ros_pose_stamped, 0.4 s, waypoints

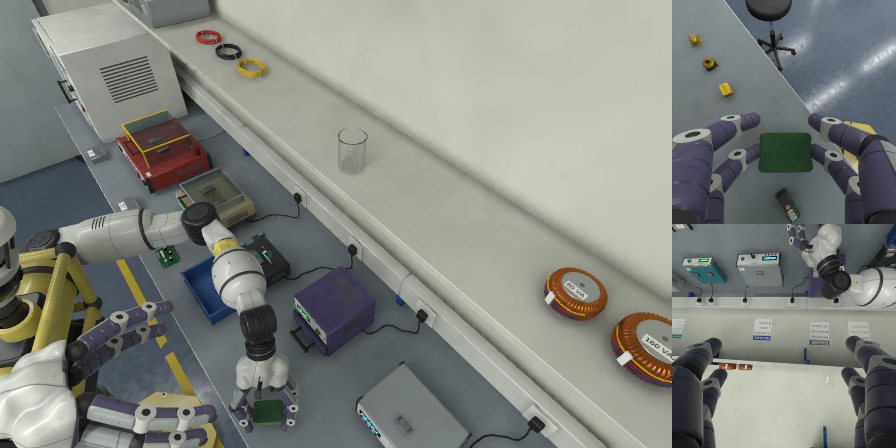R 540 -363 683, 84 23 -50, -31 95 -8, 202, tips 29 -117 235, 29 116 235, -29 116 235, -29 -116 235. L 635 -285 76, -10 -46 -88, -98 22 0, 78, tips 29 52 235, 29 -52 234, -29 -49 235, -29 56 236. Camera 733 -704 1350, 18 66 -73, 97 -26 0
right_pose: {position: {x: 0.5397, y: -0.3631, z: 0.6832}, orientation: {x: -0.154, y: 0.851, z: 0.045, w: 0.500}}
right_gripper: {position: 0.2017}
right_thumb: {thumb_x: 0.0295, thumb_y: -0.1166, thumb_z: 0.2346}
right_index: {index_x: 0.0295, index_y: 0.1164, index_z: 0.2347}
right_middle: {middle_x: -0.0295, middle_y: 0.1164, middle_z: 0.2347}
right_ring: {ring_x: -0.0295, ring_y: -0.1164, ring_z: 0.2347}
left_pose: {position: {x: 0.6347, y: -0.2852, z: 0.0764}, orientation: {x: 0.606, y: -0.758, z: 0.152, w: 0.187}}
left_gripper: {position: 0.0779}
left_thumb: {thumb_x: 0.0295, thumb_y: 0.0516, thumb_z: 0.2346}
left_index: {index_x: 0.0295, index_y: -0.0520, index_z: 0.2344}
left_middle: {middle_x: -0.0295, middle_y: -0.0486, middle_z: 0.2348}
left_ring: {ring_x: -0.0295, ring_y: 0.0556, ring_z: 0.2356}

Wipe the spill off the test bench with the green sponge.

right_pose: {position: {x: 0.5396, y: -0.3629, z: 0.6831}, orientation: {x: -0.154, y: 0.851, z: 0.045, w: 0.500}}
right_index: {index_x: 0.0295, index_y: 0.1163, index_z: 0.2347}
right_middle: {middle_x: -0.0295, middle_y: 0.1163, middle_z: 0.2347}
left_pose: {position: {x: 0.6062, y: -0.1968, z: 0.0964}, orientation: {x: 0.653, y: -0.717, z: 0.161, w: 0.181}}
left_gripper: {position: 0.0780}
left_thumb: {thumb_x: 0.0295, thumb_y: 0.0523, thumb_z: 0.2346}
left_index: {index_x: 0.0295, index_y: -0.0523, index_z: 0.2349}
left_middle: {middle_x: -0.0295, middle_y: -0.0464, middle_z: 0.2337}
left_ring: {ring_x: -0.0295, ring_y: 0.0496, ring_z: 0.2345}
